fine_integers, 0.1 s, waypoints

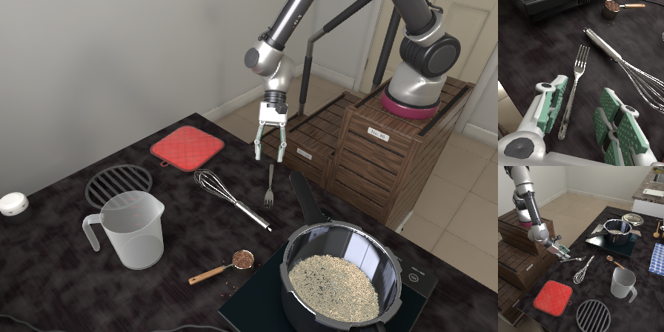R 86 -593 79, 38 -53 -76, -80 -60 1, 48. Camera 550 -1190 704, -50 56 -66, 73 69 2
8609,-59257,7908,23994,-11960,8807,4816

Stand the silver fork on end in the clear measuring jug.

10159,-60005,4108,24078,-11853,8973,4819
